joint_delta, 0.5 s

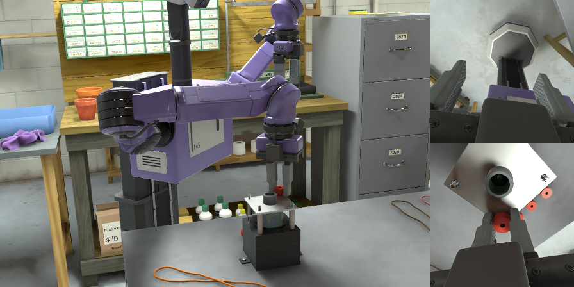R joints 130 56 61 106 -33 -108 163, 481 -259 147, 0 0 -100, -100 -10 0, 23. L joints 153 47 74 113 94 130 -161, 325 153 321, 0 0 -100, 0 -100 0, 94. Torso joints 684. Base. Camera 920 -1253 550, -50 82 -26, 86 51 -4

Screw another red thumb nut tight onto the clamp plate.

R505499498498505497508511 B500500500
